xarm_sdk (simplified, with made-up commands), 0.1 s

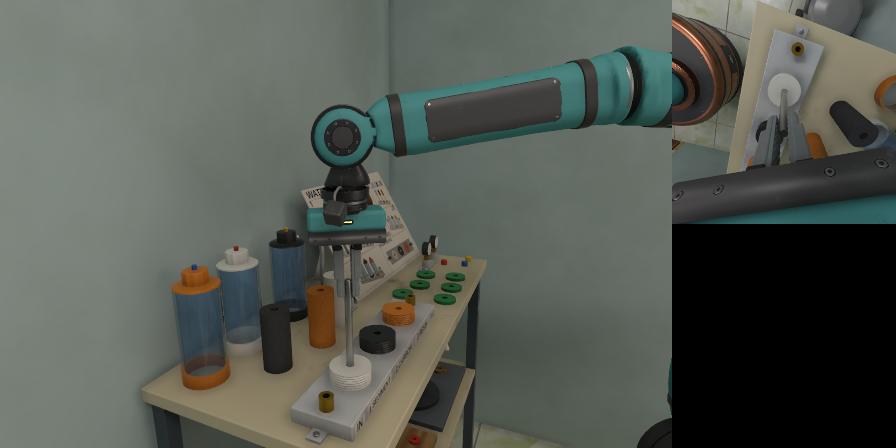R 505 358 180, 0 -1 -100, 72 69 0, 11. Camera 119 827 421, 64 -74 -23, -76 -65 -3
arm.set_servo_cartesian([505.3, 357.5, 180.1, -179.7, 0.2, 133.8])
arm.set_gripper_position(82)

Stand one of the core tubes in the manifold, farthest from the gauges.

arm.set_servo_cartesian([504.5, 357.5, 175.1, -179.7, 0.3, 133.8])
arm.set_gripper_position(3)
